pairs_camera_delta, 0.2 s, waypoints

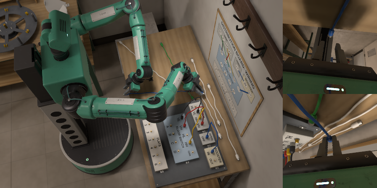R 344 -11 1701, 66 58 47, 41 -81 42, 13. L -93 -22 1760, -53 47 71, 10 86 -50, 29. Base. Camera 1542, -9 -49 -87

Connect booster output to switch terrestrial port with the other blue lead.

R: position x=+0 y=+0 z=+0 grip=-13 | L: position x=+1 y=+2 z=+4 rotation rx=+0.3 ry=-0.1 rz=+0.0 | base forward=+0 left=+0 turn_left=+0.0
